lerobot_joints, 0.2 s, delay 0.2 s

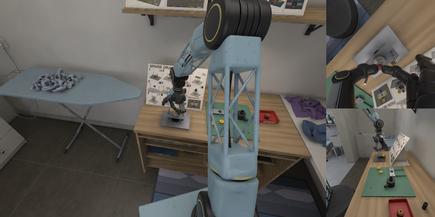R joints 15 34 11 108 -10 39 -19, 688 -68 902, 0 0 -100, 93 36 0, 6, tips 0 -17 158, 30 101 174, 0 12 160, -30 100 174. Torso joints 485. Camera 19 184 1638, 68 -17 -71, -24 -97 0
{"j1.pos": 15.2, "j2.pos": 34.4, "j3.pos": 11.4, "j4.pos": 108.1, "j5.pos": -10.1, "j6.pos": 38.7, "j7.pos": -18.9, "grip.pos": 4, "thumb_x.pos": 0.0, "thumb_y.pos": -17.4, "thumb_z.pos": 158.4, "index_x.pos": 30.3, "index_y.pos": 100.5, "index_z.pos": 173.5, "middle_x.pos": 0.0, "middle_y.pos": 12.2, "middle_z.pos": 160.3, "ring_x.pos": -30.3, "ring_y.pos": 99.8, "ring_z.pos": 173.6, "t1.pos": 484.8}

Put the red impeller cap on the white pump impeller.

{"j1.pos": 15.1, "j2.pos": 34.6, "j3.pos": 11.3, "j4.pos": 108.1, "j5.pos": -10.2, "j6.pos": 38.4, "j7.pos": -18.8, "grip.pos": 0, "thumb_x.pos": 0.0, "thumb_y.pos": -13.5, "thumb_z.pos": 156.5, "index_x.pos": 30.3, "index_y.pos": 100.8, "index_z.pos": 173.5, "middle_x.pos": 0.0, "middle_y.pos": 6.2, "middle_z.pos": 157.3, "ring_x.pos": -30.3, "ring_y.pos": 99.9, "ring_z.pos": 173.5, "t1.pos": 484.8}
